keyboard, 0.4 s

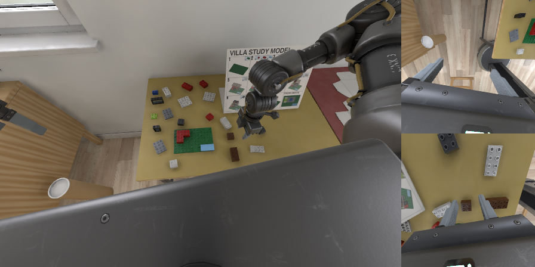R 192 556 298, 0 100 0, 22 0 -98, 48. L -467 306 176, 1 100 0, 99 -1 -12, 110. Camera 626, 0 89 46, 100 0 0

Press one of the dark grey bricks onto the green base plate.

R> d80 r3 w27 q4
